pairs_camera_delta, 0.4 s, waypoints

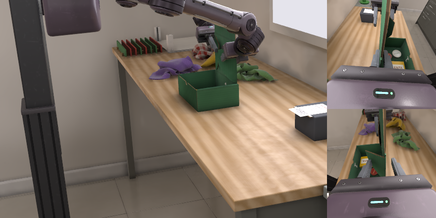R 242 -184 1803, -16 17 97, 97 -15 18, 55. L 208 -231 1948, 23 69 -68, -97 13 -19, 10. Base. Camera 585, -7 -95 -31

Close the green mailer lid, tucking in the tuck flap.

R: position x=+0 y=-5 z=+10 rotation rx=-0.1 ry=-0.9 rz=-0.2 grip=-55 | L: position x=+0 y=+0 z=-1 rotation rx=-0.1 ry=+0.1 rz=+0.1 grip=-10 | base forward=+0 left=+0 turn_left=+0.0
